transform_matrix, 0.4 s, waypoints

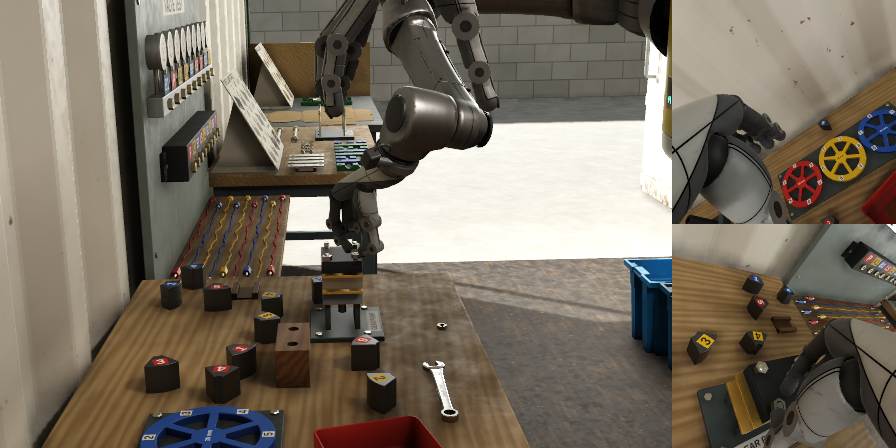R 528 -194 977, 0 0 -100, 66 -75 0, 6, tips 17 34 123, 18 67 124, 7 48 74, -11 44 66. L 500 343 1265, 0 0 -100, -100 0 0, 104, tips 9 10 133, 25 -112 135, 6 -113 135, -11 -113 131. Base. Camera 570 1071 1349, -1 -97 -25, -100 2 -2
right matrix: 0.752 0.659 -0.001 0.528 0.659 -0.752 0.001 -0.194 0.000 -0.001 -1.000 0.977; gripper: 0.006; thumb: 0.017 0.034 0.123; index: 0.018 0.067 0.124; middle: 0.007 0.048 0.074; ring: -0.011 0.044 0.066
left matrix: 0.002 -1.000 -0.003 0.500 -1.000 -0.002 -0.001 0.343 0.001 0.003 -1.000 1.265; gripper: 0.104; thumb: 0.009 0.010 0.133; index: 0.025 -0.112 0.135; middle: 0.006 -0.113 0.135; ring: -0.011 -0.113 0.131
base: 0.000 0.000 0.000

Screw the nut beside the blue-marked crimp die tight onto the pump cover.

right matrix: 0.030 1.000 -0.001 0.528 1.000 -0.030 0.005 -0.195 0.005 -0.001 -1.000 0.979; gripper: 0.010; thumb: 0.017 0.033 0.123; index: 0.018 0.069 0.124; middle: 0.007 0.046 0.079; ring: -0.011 0.043 0.071
left matrix: 0.002 -1.000 -0.002 0.499 -1.000 -0.002 0.001 0.343 -0.001 0.002 -1.000 1.265
